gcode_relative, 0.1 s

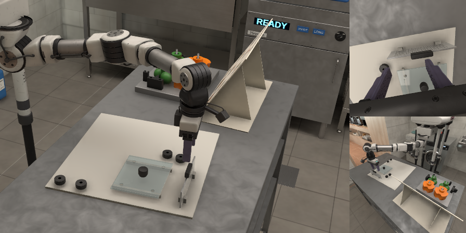R 897 -135 999, -1 1 -100, 17 -98 -1, 68. Base. Camera 1216 -1181 1760, -28 81 -52, 93 36 5

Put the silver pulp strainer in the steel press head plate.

G91 G1 X2.9 Y-7.1 Z-1.3 A-0.1 B0.5 C-1.0 S68.4
